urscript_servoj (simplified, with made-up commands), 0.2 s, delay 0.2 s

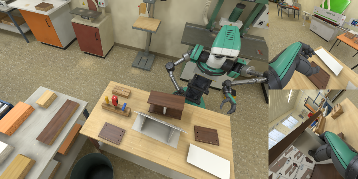R joints 67 39 -71 91 152 76 5, 724 -233 129, 99 16 0, 16 -99 -1, 9, tips 18 36 123, 21 61 125, 6 59 125, -12 57 121, -27 55 109. L joints 146 41 -124 115 -127 85 -13, 624 194 276, 80 -14 -58, -24 -97 -9, 42, tips 15 -18 124, 21 -75 126, 3 -75 125, -13 -76 122, -28 -78 109. Torso joints 176. Base. Camera 1454 -170 1209, -53 -30 -80, -52 85 3
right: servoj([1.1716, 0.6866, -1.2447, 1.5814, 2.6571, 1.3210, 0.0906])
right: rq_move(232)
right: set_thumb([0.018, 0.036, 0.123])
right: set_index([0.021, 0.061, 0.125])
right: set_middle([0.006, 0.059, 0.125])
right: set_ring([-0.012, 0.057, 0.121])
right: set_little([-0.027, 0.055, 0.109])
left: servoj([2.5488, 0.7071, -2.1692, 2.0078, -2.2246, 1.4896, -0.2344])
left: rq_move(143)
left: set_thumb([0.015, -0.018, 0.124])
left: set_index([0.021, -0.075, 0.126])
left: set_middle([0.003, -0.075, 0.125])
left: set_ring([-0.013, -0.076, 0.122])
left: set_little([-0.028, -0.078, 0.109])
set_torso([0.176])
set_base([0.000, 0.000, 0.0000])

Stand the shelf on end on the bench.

right: servoj([1.1723, 0.7038, -1.2280, 1.5985, 2.6696, 1.3138, 0.0934])
right: rq_move(255)
right: set_thumb([0.021, 0.082, 0.094])
right: set_index([0.019, 0.030, 0.110])
right: set_middle([0.005, 0.043, 0.117])
right: set_ring([-0.011, 0.051, 0.119])
right: set_little([-0.026, 0.054, 0.109])
left: servoj([2.5505, 0.7102, -2.1697, 2.0134, -2.2253, 1.4915, -0.2323])
left: rq_move(142)
left: set_thumb([0.015, -0.017, 0.124])
left: set_index([0.021, -0.075, 0.125])
left: set_middle([0.004, -0.076, 0.126])
left: set_ring([-0.013, -0.075, 0.122])
set_base([0.000, 0.000, -0.0002])
